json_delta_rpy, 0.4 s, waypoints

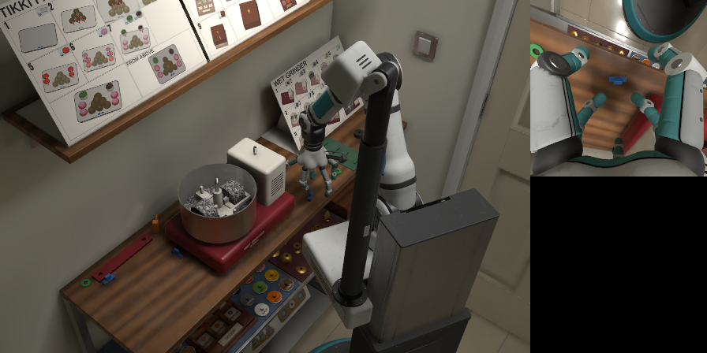R 470 31 928, -4 -4 -100, 7 100 -4, 131, tips 0 -74 147, 70 -23 147, 17 23 147, -69 95 129, -27 -9 147. Base. Camera -821 722 2286, 68 -28 -68, -37 -93 0

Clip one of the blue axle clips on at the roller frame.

{"arm": {"position": {"x": 0.2, "y": -0.3, "z": -47.3}, "rotation": {"roll": -0.2, "pitch": -0.3, "yaw": 0.3}, "thumb": {"thumb_x": 0.0, "thumb_y": 0.1, "thumb_z": 0.1}, "index": {"index_x": 0.1, "index_y": 0.0, "index_z": 0.2}, "middle": {"middle_x": 0.0, "middle_y": -0.2, "middle_z": 0.1}, "ring": {"ring_x": 0.4, "ring_y": -0.4, "ring_z": 0.2}, "little": {"little_x": -0.4, "little_y": -0.1, "little_z": 0.1}}, "base": {"forward": 0.0, "left": -0.2, "turn_left": 0.0}}
